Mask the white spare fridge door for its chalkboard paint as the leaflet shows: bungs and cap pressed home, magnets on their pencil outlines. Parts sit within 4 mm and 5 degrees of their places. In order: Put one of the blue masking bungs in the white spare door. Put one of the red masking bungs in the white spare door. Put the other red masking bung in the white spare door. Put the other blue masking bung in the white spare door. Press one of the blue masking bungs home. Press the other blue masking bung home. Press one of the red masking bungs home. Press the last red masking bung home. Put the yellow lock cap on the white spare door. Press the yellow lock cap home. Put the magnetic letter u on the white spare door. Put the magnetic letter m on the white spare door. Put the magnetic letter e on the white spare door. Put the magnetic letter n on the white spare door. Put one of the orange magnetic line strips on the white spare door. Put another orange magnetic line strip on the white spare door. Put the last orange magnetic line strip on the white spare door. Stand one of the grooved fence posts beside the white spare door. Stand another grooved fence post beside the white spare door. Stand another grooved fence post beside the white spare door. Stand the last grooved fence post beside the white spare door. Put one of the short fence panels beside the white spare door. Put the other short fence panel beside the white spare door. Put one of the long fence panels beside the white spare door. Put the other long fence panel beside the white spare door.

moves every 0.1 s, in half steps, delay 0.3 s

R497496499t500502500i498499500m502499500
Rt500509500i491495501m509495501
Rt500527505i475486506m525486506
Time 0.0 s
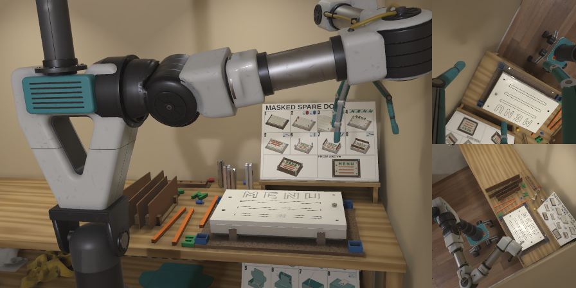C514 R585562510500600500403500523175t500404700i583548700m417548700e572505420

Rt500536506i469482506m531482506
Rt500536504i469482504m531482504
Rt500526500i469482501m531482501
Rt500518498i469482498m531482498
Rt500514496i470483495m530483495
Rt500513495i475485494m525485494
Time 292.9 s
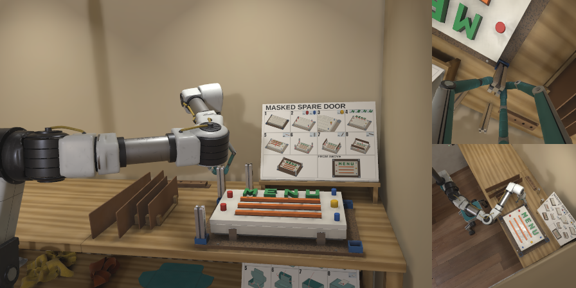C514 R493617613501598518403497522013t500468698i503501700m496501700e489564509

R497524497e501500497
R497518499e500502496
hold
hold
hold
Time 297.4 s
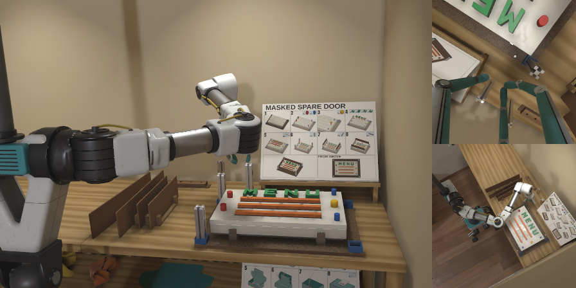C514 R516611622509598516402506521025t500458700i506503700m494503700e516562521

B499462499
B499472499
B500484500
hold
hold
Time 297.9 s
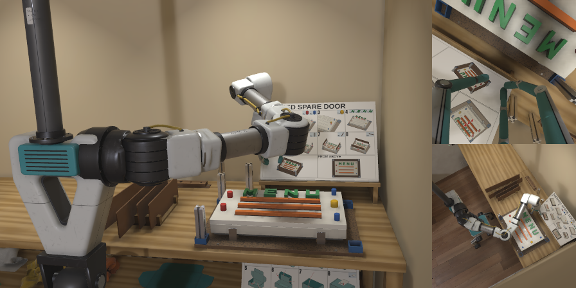C514 R543611615509598516402505521025t500458700i506503700m494503700e542561515

hold
hold
hold
R483494507499500498500 B500500500
R457488518498502496500
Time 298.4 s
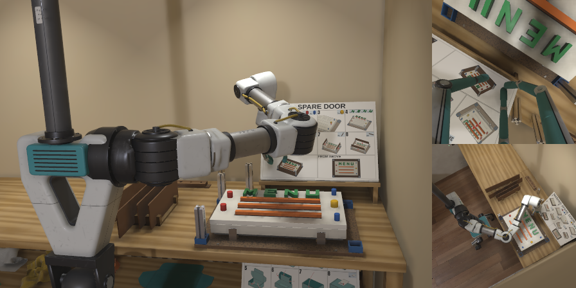C514 R544610615509598516402506521025t500458700i506503700m494503700e545561514

R421478535499502492500
R402476547498504490500
R397482560498504490500
R403492570497504488500
R423506581497504488500e422488588
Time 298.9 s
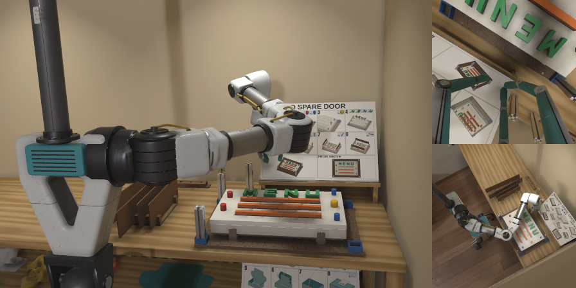C514 R539609618511598515403508522025t500458700i506503700m494503700e543561518

R445520587498504490500
R475534591499504492500
R495544587501504491500
R508542572
R511532552
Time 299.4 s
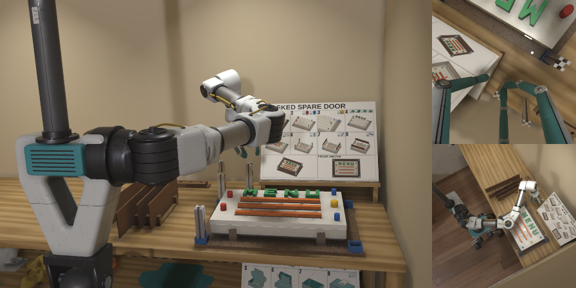C514 R520610636520597512405517525025t500458700i506503700m494503700e524559540

R508518529501500497500
hold
hold
hold
hold
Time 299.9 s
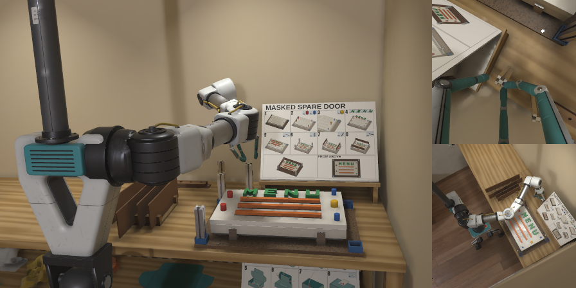C514 R522617649523597511406520526025t500458700i506503700m494503700e512560549

R490504497
R487512499501498497500
R487528499
R491540499
R498544496
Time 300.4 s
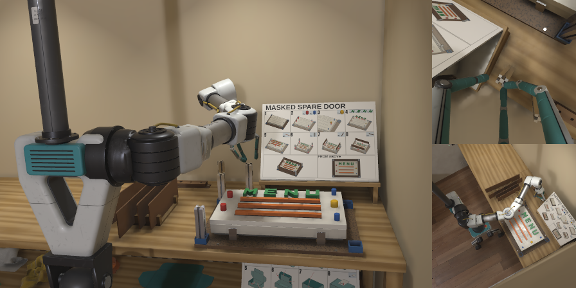C514 R522618649524596512406520526025t500458700i506503700m494503700e512560549

R501538497
R500524496
hold
hold
hold
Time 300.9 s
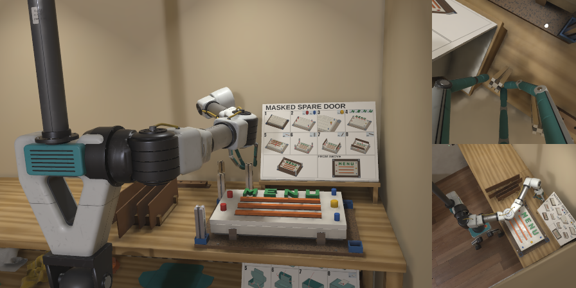C514 R521626649525596512406521525025t500458700i506503700m494503700e512565549

Rt500503500i497498500m504498500
Rt500505500i496498500
Rt500505500
Rt500505500m503499499
Rt500505500
Rt500505500
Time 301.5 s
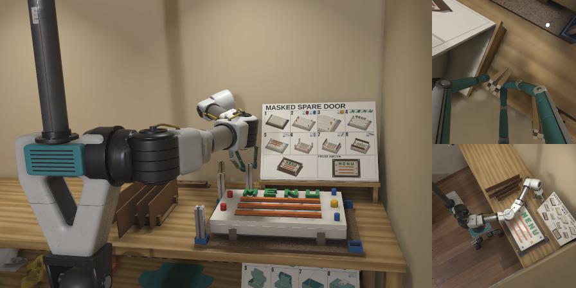C514 R521627649525596512406521525020t500461700i505502701m495502701e513566548

Rt500507498i487494494m513494494
R499494498t500515496i478487489m523488489
R499472498t500522494i470483483m531483483
R497446497
R497410497t500521495i470483484
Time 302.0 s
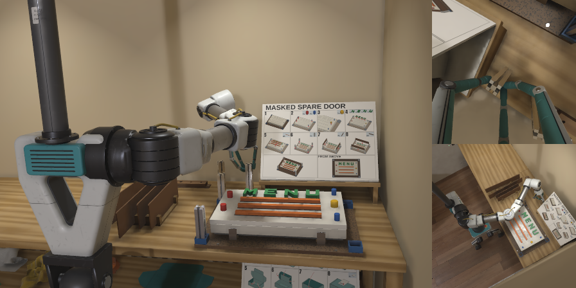C514 R521627649525596512406521525016t500466699i504502700m496502700e513566548

R496386495e487440510
R497370497e479430511
R495364498e470426512
R494362496
R496362495
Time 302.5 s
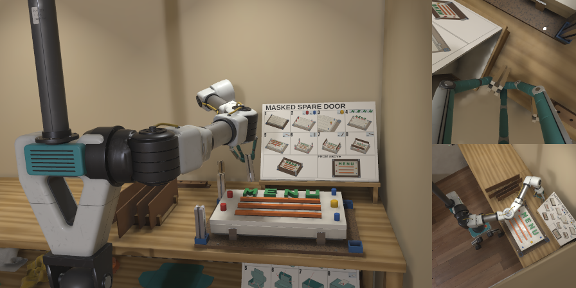C514 R521615649525596512406521525014t500468698i504501700m497501700e512559549

R497360497
R498362494
R499372492
R504388488e408422514
R519414477e449436502
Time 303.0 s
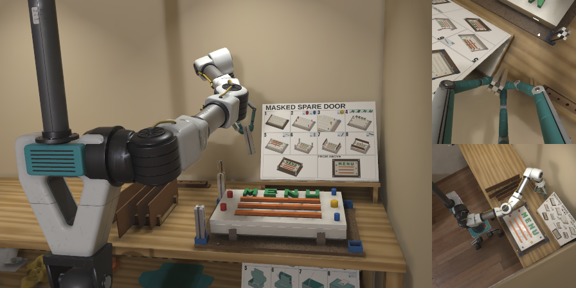C514 R521586649524596512405521525013t500468698i503501700m496501700e505543551

R536436466
R560462447501500502500
R582482432
R597492421502498504500
R603496414
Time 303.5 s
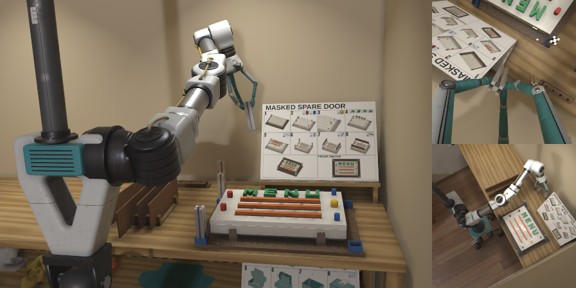C514 R524563647525596512406521525013t500468698i503501700m496501700e493528552

R602496412502498504500e605514429
R603496414e588512429
R601494415502500504500e577510429
R601496415500500504500
R603496414500498504500
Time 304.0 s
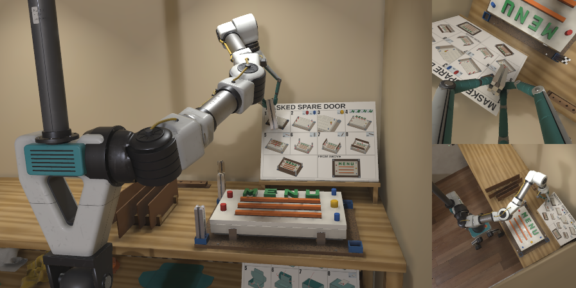C514 R545561631522597513405519524013t500468698i503501700m496501700e520531538

R604496416
R604496416501498502500
R603496414501500502500
R605496414501500502500e534504447
R602496417501498502500e527502454
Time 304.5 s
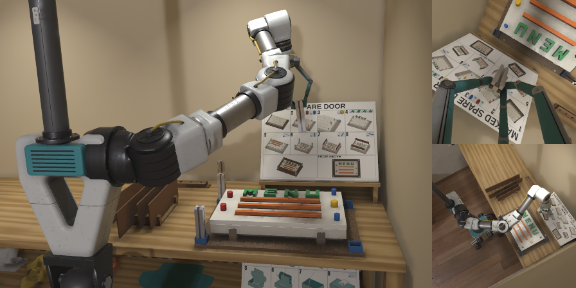C514 R571561611519597514404515523013t500468698i503501700m496501700e538534520

R594500423501498502500e522498463
R580510432
R561526449501500502500
R541546464
R523576477
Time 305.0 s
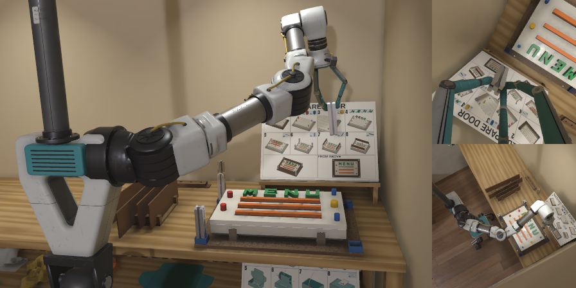C514 R593562594517597515403513522013t500468698i503501700m496501700e544534509

R509600490
R500618496
R497626497
R497630497e519556462
R497632497e516554470
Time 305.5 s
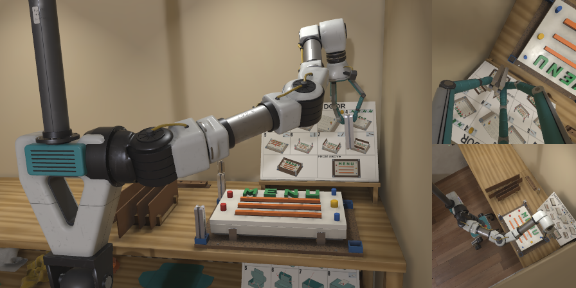C514 R602577588516598515403512523013t500468698i503501700m496500700e550544501

R497626497
R497616497
R496592500
R495566498
R497536497
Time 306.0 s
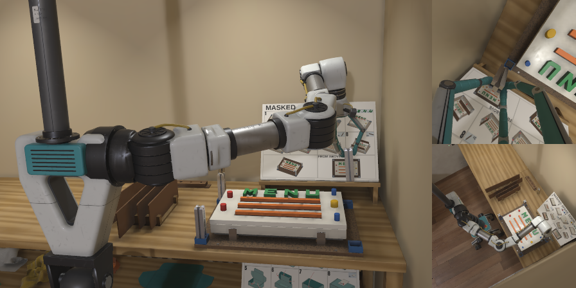C514 R602603588516598515403513523013t500468698i503501700m496500700e554554494

R497514497
hold
hold
hold
R498502501499498509500
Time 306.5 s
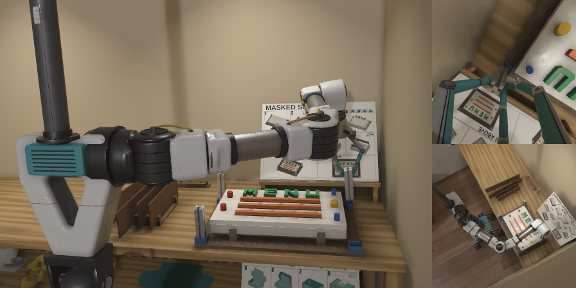C514 R602617588516598515403512523013t500468698i503501700m496500700e555559492

R498506501498498516500
R498514501497498514500
R498518501
R497524497499498503500
R497524497
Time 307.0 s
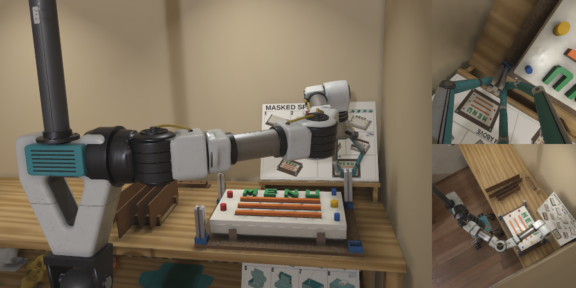C514 R601619588510598514403507522013t500468698i503501700m496500700e554559494

R497518497500500500500
hold
hold
hold
hold
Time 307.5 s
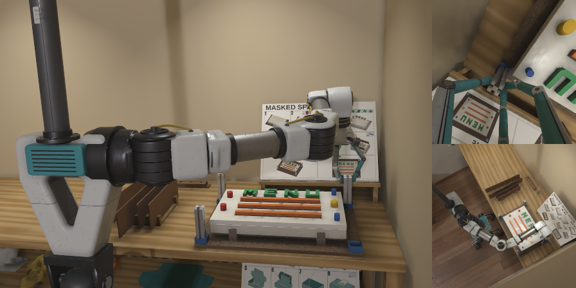C514 R601624588508599514402505521013t500468698i503501700m496500700e553560495

Rt500492500i502503499m498503499
Rt500489500
Rt500489501
Ri500501500m500501500
Rt500500501
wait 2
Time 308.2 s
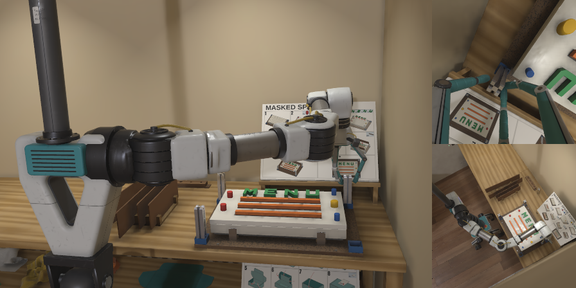C514 R601624588508599514402505521025t500457699i506503699m494503699e553561495

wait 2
R496496500
R493492499
R493470499
R493448499
R488434503500498500500
R473436509e495474513
R449448519500494500500e496480510
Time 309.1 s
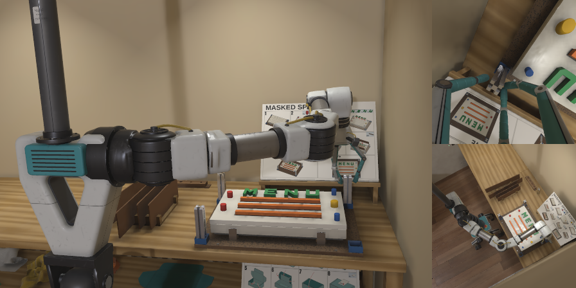C514 R601623588508599514402505521025t500458700i506503699m494503699e553560495

R425462529500492500500
R401470538501490502500
R383474546501488502500
R373474550499486503500
R370474551499486503500
